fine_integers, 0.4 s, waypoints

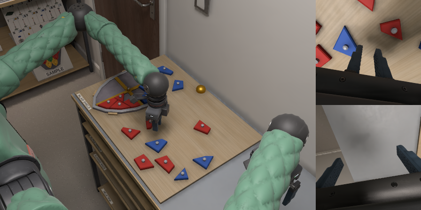R 622 -581 272, 0 0 -100, 0 100 0, 110. L 613 -84 74, 0 0 -100, 83 56 0, 25. Base. Camera 82 -834 1084, 42 58 -70, 81 -59 -1
62162,-58147,27203,-6,31395,-40,11000,61345,-8356,7363,-14677,-27766,-60,2463,0,0,0

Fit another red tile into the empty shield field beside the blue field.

62177,-58174,27191,-9,31392,-15,11000,56870,-18637,7088,-16593,-26653,-17,2463,5,-4,-1
